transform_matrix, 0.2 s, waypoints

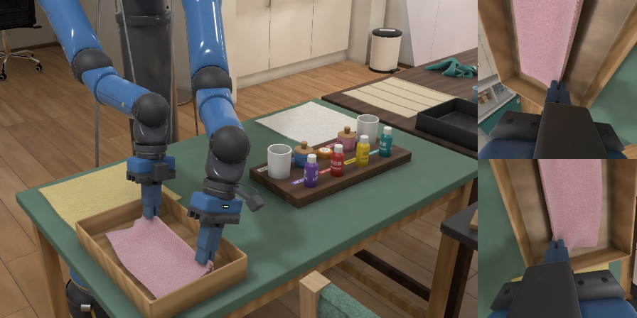R 587 190 806, 28 0 -96, 69 -69 21, 5. L 729 336 804, 40 -18 -90, -64 64 -41, 5. Base. Camera 1574 512 1458, -88 -11 -46, -12 99 -1
right matrix: 0.662 0.694 0.284 0.587 0.724 -0.690 0.000 0.190 0.196 0.206 -0.959 0.806; gripper: 0.005
left matrix: -0.652 -0.644 0.401 0.729 -0.744 0.644 -0.176 0.336 -0.145 -0.413 -0.899 0.804; gripper: 0.005
base: 0.000 0.000 0.000

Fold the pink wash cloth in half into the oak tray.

right matrix: 0.658 0.694 0.292 0.585 0.723 -0.690 0.012 0.191 0.210 0.204 -0.956 0.797; gripper: 0.020
left matrix: -0.653 -0.648 0.392 0.728 -0.743 0.647 -0.169 0.338 -0.144 -0.402 -0.904 0.795
